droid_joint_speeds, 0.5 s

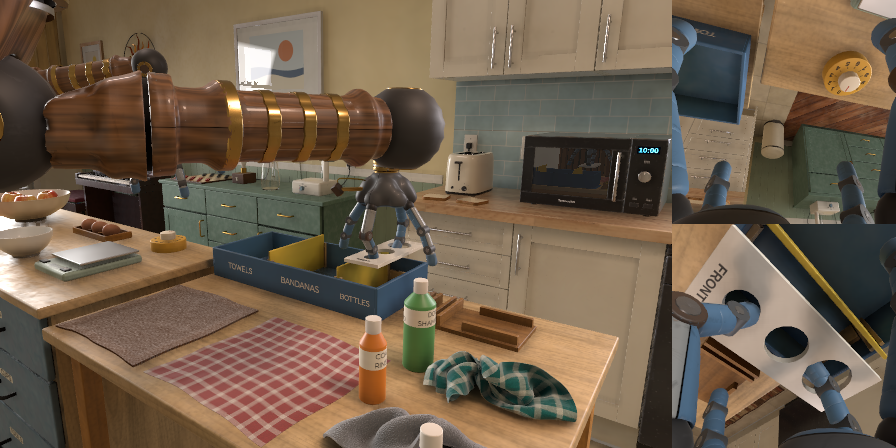R joints 30 88 -89 71 88 -90 40, 834 -193 130, 0 -1 -100, 100 1 0, 71, tips 0 -44 178, 116 0 177, 0 46 179, -115 0 177. L joints 63 95 -78 113 85 -93 20, 680 350 269, 25 7 -97, -84 50 -18, 195, tips 0 110 179, 110 0 179, 0 -110 179, -110 0 179. Torso joints 312. Base. Camera -69 -758 437, 77 60 -23, 62 -79 0

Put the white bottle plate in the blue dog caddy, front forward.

[-0.02, -0.06, -0.02, -0.02, -0.05, 0.04, 0.00, 0.71, 0.000, 0.000, 0.000, 0.000, 0.000, 0.000, 0.000, 0.000, 0.000, 0.000, 0.000, 0.000, 0.00, 0.00, 0.00, 0.00, 0.00, 0.00, 0.00, 0.00, 0.000, 0.000, 0.000, 0.000, 0.000, 0.000, 0.000, 0.000, 0.000, 0.000, 0.000, 0.000, 0.000, 0.000, 0.000, 0.000]
